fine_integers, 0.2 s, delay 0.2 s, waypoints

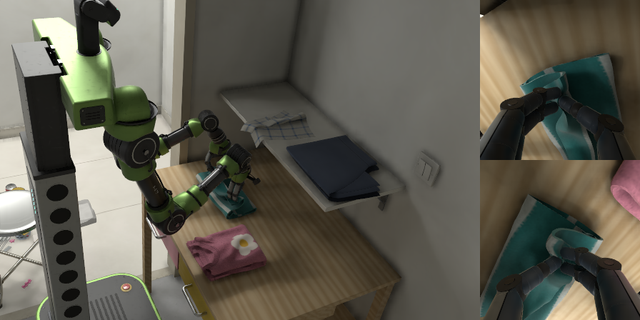R 553 -42 811, -12 0 -99, -81 -58 10, 0, tips 0 -7 142, 12 9 144, -12 7 144. L 553 146 811, -13 0 -99, 88 -45 -12, 0, tips 0 7 142, 12 -7 144, -12 -9 145. Base. Camera -274 -1381 2104, 43 69 -58, 88 -46 10
55261,-4173,81122,27390,-14090,-1657,0,0,-688,14197,1151,880,14436,-1152,679,14416,55298,14570,81059,-26153,-16032,1779,0,0,727,14212,1152,-699,14413,-1151,-862,14468,0,0,0

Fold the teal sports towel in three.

56168,-4212,79347,27499,-14112,-1460,0,0,777,13377,1151,-496,13824,-1151,-581,13818,56303,14547,79280,-26117,-16007,1918,0,0,-843,13385,1151,563,13816,-1151,614,13772,-27,-2,0
